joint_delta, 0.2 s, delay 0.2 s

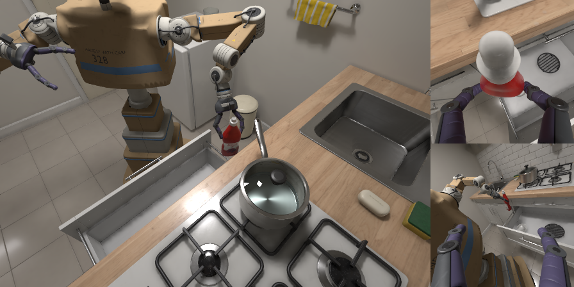R joints 58 52 -14 139 -64 27 -145, 279 -100 683, 4 93 -35, 90 -19 -40, 126, tips 0 -74 146, 0 74 147. L joints 30 101 -42 137 -57 -32 -124, 328 501 435, 52 21 -83, 37 -93 0, 68, tips 0 43 146, 0 -42 146. Torso joints 471. Camera 913 454 1065, -64 -2 -77, -4 100 1

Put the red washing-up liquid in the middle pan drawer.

R504500501500500503504500 L676177385402226344650485t500470493i500543487 T498
